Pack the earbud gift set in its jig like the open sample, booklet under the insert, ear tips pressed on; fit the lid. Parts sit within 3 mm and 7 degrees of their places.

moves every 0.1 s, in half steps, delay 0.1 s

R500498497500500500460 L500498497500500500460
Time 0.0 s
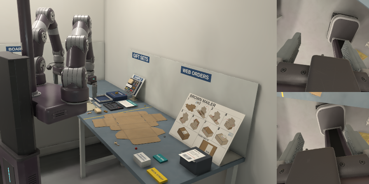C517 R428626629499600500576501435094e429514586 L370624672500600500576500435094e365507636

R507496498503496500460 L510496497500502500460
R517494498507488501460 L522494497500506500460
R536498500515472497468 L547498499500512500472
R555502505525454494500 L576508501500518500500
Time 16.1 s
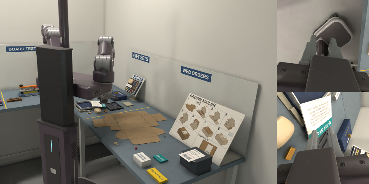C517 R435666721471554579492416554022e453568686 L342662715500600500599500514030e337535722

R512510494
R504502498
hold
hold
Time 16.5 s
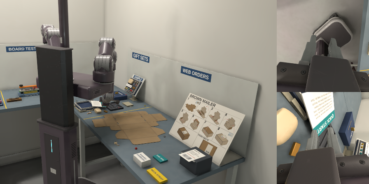C517 R438669720474552581497415553022e455572686 L342662715500600500599500514030e337535722

hold
hold
R502498497
R504498495
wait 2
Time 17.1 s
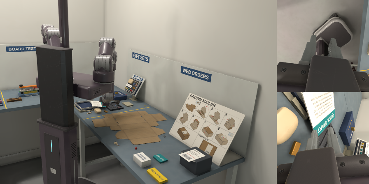C517 R439669720474552581497415553022e455572686 L342662715500600500599500514030e337535722

hold
R495518503499500502500
R490534510497500500500
R491536511
R495526509
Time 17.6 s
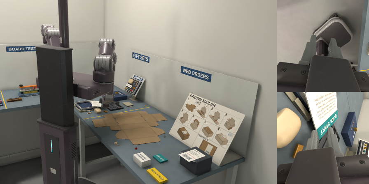C517 R438673721473553581497416554022e454575687 L342662715500600500599500514030e337535722

R496516512
R494506513
R497502510
R499498507500500500478
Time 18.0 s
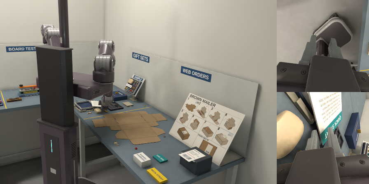C517 R436678724474553581497416554022e452579687 L342662715500600500599500514030e337535722

R501496498
R502494494
R503486492
R505472497
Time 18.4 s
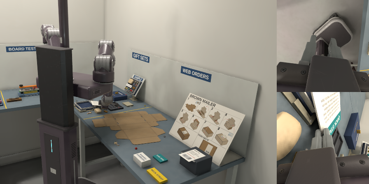C517 R436677725474553581497416554006e452579687 L342662715500600500599500514030e337535722

R506456502
R504446508
R503442515
R502446520
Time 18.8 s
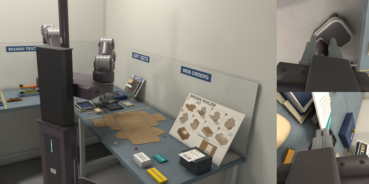C517 R437669726474553581497416554003e453570687 L342662715500600500599500514030e337535722

R500466513
hold
R501496498
hold
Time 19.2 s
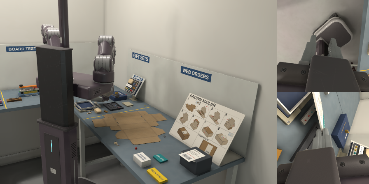C517 R437662729474553580497416555002e453562687 L342662715500600500599500514030e337535722

R501496498
R501486498
R492474497501498498500
R459454490499484492500
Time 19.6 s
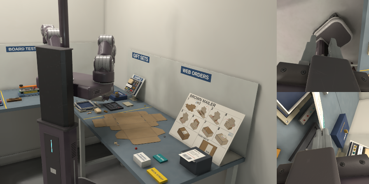C517 R437660729474553580497416555002e453561687 L342662715500600500599500514030e337535722

R420444482497468482500
R392462478496460479500
R386488476495460483500
R427500483497474490500
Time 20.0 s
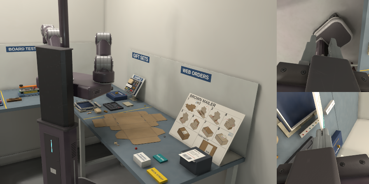C517 R419652726464559572475419553002e443549684 L342662715500600500599500514030e337535722

R475500490498488496500
hold
R503498500
R500502500
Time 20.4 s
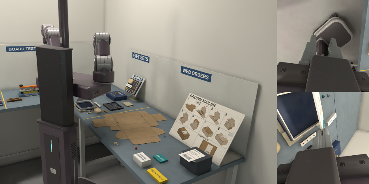C517 R413652724459562568468421552002e438548683 L342662715500600500599500514030e337534722

R496518499502502501500
R492532501
R493534505
R495530506502500501500
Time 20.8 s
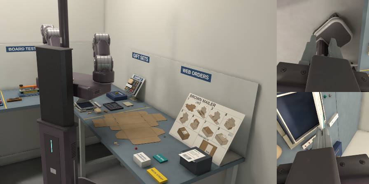C517 R412657725460561568468421552002e437552684 L342662715500600500599500514030e337535722

R496520505
R498508503
R499502502
R500498500500500500520
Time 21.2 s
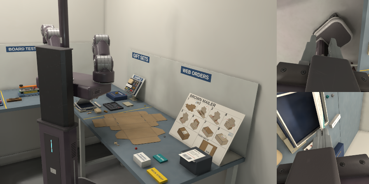C517 R411661727459560569469420552002e436557685 L342662715500600500599500514030e337534722

R499496502
hold
R503512492
R511532483
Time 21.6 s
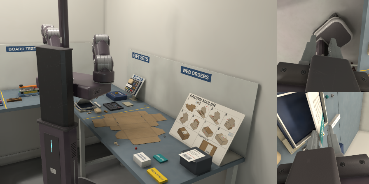C517 R411661727459560569469420552022e435557685 L342662715500600500599500514030e337535722

R513544480
R512546479
R509542482
R507534488
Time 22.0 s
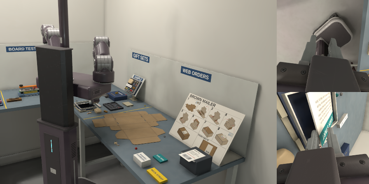C517 R413671723459560568469420552022e436566686 L342662715500600500599500514030e337534722

R507518488
R510504485
R513498480
R513496477
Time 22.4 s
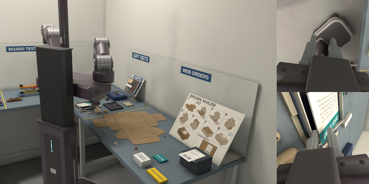C517 R415674721459560569469420551021e437570686 L342662715500600500599500514030e337535722

R511498480
hold
hold
hold
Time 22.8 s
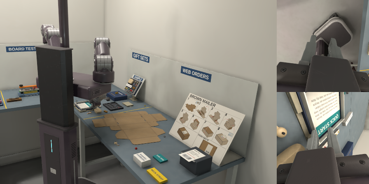C517 R416674719459560569469420552022e438570686 L342662715500600500599500514030e337535722

R501488498
R502476497
R504476498494504501500
R509480502489512501500
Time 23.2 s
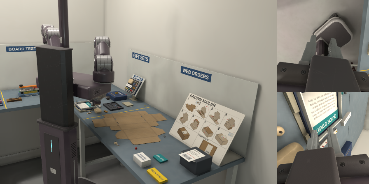C517 R416671718460561568469421552022e439568686 L342662715500600500599500514030e337535722

R520480513479524504500
R535478523471536505504
R548482530465544503500
R555488534465548503500
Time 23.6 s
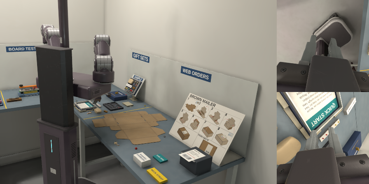C517 R422667722471571564484431570026e438558686 L342662715500600500599500514030e337535722

R557494535465552503500
R557498535465554503500
R557500535464554507500
R555504534461554510500
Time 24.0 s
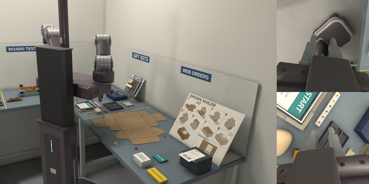C517 R433666730490586550516452586026e441549687 L342662715500600500599500514030e337535722

R555506531461554510500
R552508531464554510500
R552510531465554508500
R554514528467556507500
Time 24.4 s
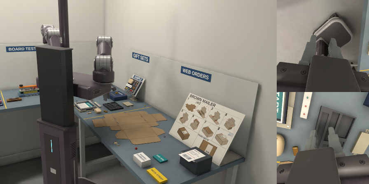C517 R444668737498596527554479582026e447549692 L342662715500600500599500514030e337535722

R553516524468554502500
R543518519470548502500
R530514514479534501500
R518510507487522500500
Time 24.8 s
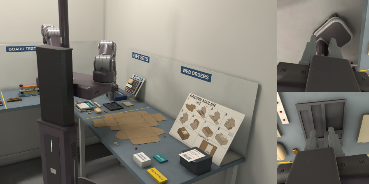C517 R453672743500600504581498558026e453558698 L342662715500600500599500514030e337534722

R507502501496510499500
hold
R500498497
hold
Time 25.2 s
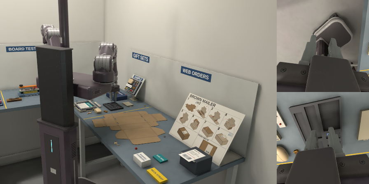C517 R455673744500600500585500553026e454562699 L342662715500600500599500514030e337534722

R500504497500500500489
R497526498
R494546495
R495544496
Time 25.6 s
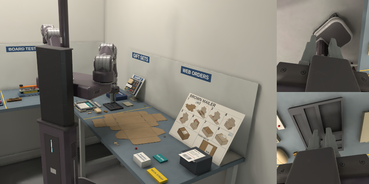C517 R454676744500600500585500553015e454565700 L342662715500600500599500514030e337535722

R498530496
R500514497
R501506498
hold
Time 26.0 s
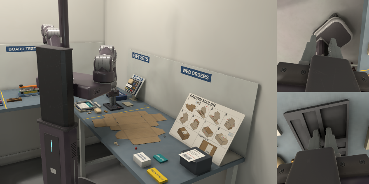C517 R454683743500600500585500553015e453571700 L342662715500600500599500514030e337534722

hold
R500498497502500501485
hold
hold
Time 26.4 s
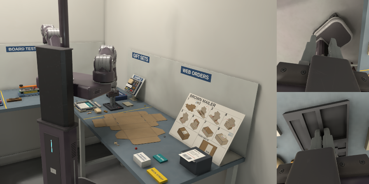C517 R454684743500600500585500553007e453572700 L342662715500600500599500514030e337535722

hold
hold
R502500497500500500500
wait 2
R500488497
R500476497
R494468498
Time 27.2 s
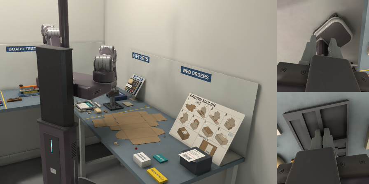C517 R454682743500600500585500553007e453571700 L342662715500600500599500514030e337535722

R484466495
R459458488
R431454481
R409458476
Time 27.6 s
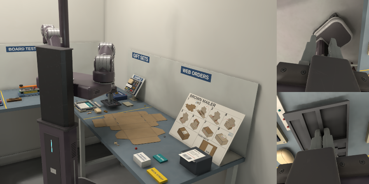C517 R447674742500600501585500553007e450563699 L342662715500600500599500514030e337535722

R396468473500502500500
R387480472
R387492472
R396504473
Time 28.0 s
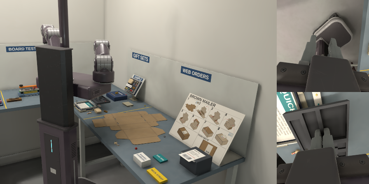C517 R425669736501600500585499552007e436556696 L342662715500600500599500514030e337535722

R407512475
R431514481
R459514488
R482508493
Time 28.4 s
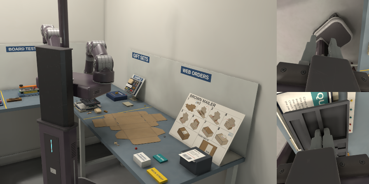C517 R408671732501600500585499552007e424559693 L342662715500600500599500514030e337534722

hold
hold
hold
R471506510492500504500
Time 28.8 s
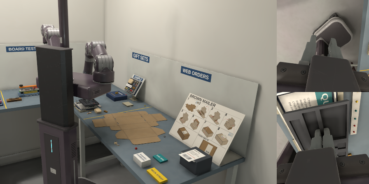C517 R406672732500600500585500552007e423560693 L342662715500600500599500514030e337534722

R447514519485498506500
R457516512491498505500
R485514503498500503500
R500510500
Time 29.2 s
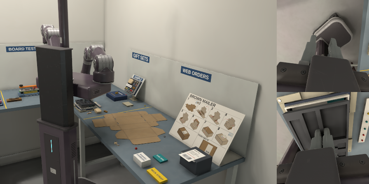C517 R398675735497600493585506552007e421569694 L342662715500600500599500514030e337534722

R504506501
R502504501506500499500
R500508500508500499500
R498510496510500497500
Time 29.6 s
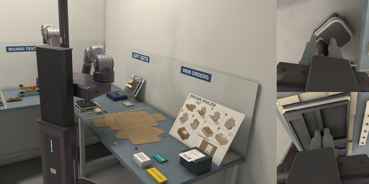C517 R399677736497600495585505552007e421571694 L342662715500600500599500514030e337534722

R499510494508500496500
R501508498505500497500
R503510500
R501508498
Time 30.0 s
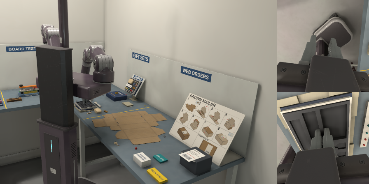C517 R399680736500600500585501552007e419571693 L342662715500600500599500514030e337534722

hold
R500500497
hold
hold
R502500497502500501510
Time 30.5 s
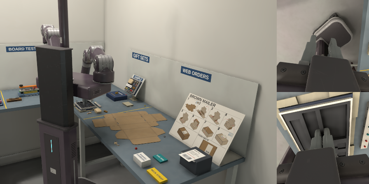C517 R398681736500600500585500552007e419572693 L342662715500600500599500514030e337534722

R502500497502500501506
hold
R500498497
R500490497
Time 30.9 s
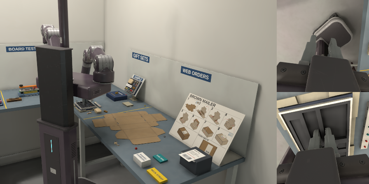C517 R399681736499600500585501552013e419572693 L342662715500600500599500514030e337534722

R501476498
R501472498500504500500
R501480498500514500500
R506486499497532500500
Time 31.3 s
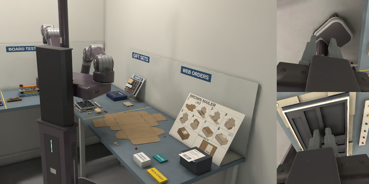C517 R399677736499600500586501550013e419569693 L342662715500600500599500514030e337534722

R510484500497552500500
R515482504498568503520
R521484506496578502500
R522486507496580502500
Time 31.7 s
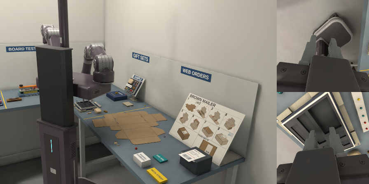C517 R401674737498600498599503511033e421566694 L342662715500600500599500514030e337534722

R522490507496580502500
R524492509494582501500
R524494509494582501500
R527496508494580501500
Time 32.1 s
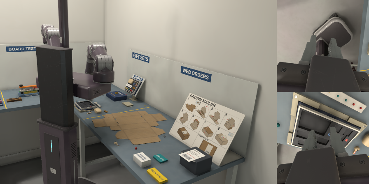C517 R406672739495600496587502451033e425565695 L342662715500600500599500514030e337534722

R527496508493580499500
R524498509493582499500
R524498509493580499500
R524500509491580498500
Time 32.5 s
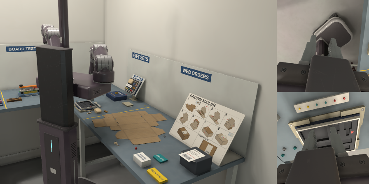C517 R411672741492600494544498410033e429566697 L342662715500600500599500514030e337534722

R524502509491580498500
R525502507491582498500
R524502509491582498500
R524504509490580497500
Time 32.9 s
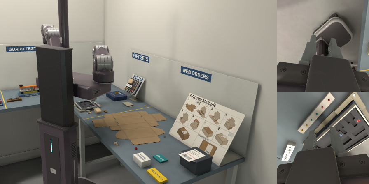C517 R416673744489599492484491402033e434568699 L342662715500600500599500514030e337534722

R524504509490580497500
R524506509490578497500
R521506506491572495500
R518508504492558497500
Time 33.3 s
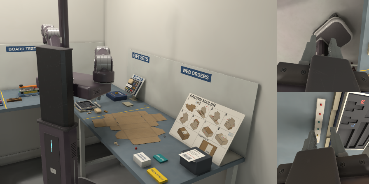C517 R421674746486599491432484428033e438571700 L342662715500600500599500514030e337534722

R510504503494540498500
R506502499496522499500
R503500500500508500500
R501498498
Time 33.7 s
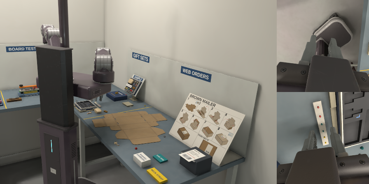C517 R423676747485598490416482449033e440574701 L342662715500600500599500514030e337534722

hold
hold
R499518494500500500492
R497538490
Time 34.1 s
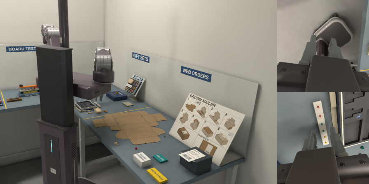C517 R423676747485598491416482449031e440573701 L342662715500600500599500514030e337534722

R497538490501498498500
R498528493
R498518496
R498510496
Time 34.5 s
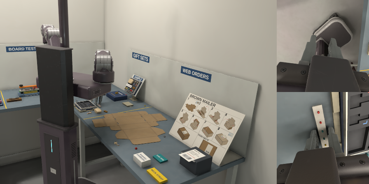C517 R422684746486599491416483449025e439580700 L342662715500600500599500514030e337534722

hold
hold
R500500497500500500484
hold
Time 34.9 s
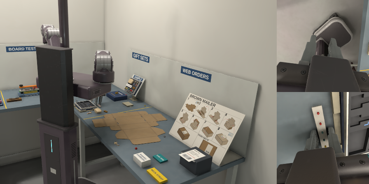C517 R422684746486599491416483449025e439581700 L342662715500600500599500514030e337535722

R500502497
hold
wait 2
R504500495
R517498488
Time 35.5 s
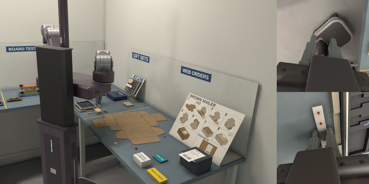C517 R422684746486599491416483449018e439582700 L342662715500600500599500514030e337535722

R531498481
R525498484
R512500492
hold
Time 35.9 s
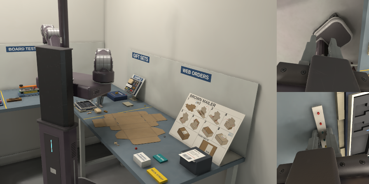C517 R426684744486599491416483449018e442578701 L342662715500600500599500514030e337534722

R501502496500500500510
R501502496500500500507
hold
hold
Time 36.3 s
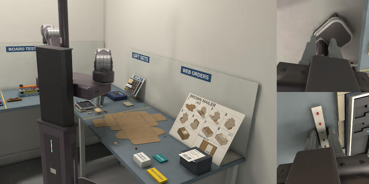C517 R426684743486599491416483448025e442578700 L342662715500600500599499514030e337535722

hold
hold
R501486498
R501474498
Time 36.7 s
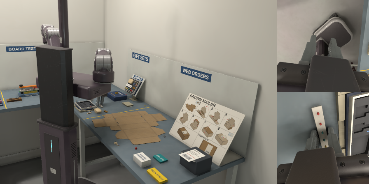C517 R426684743486599491416483448025e442578700 L342662715500600500599500514030e337535722

R500476500502492501500
R501488496502478501500
R500494497506458502500
R501494498510440503513
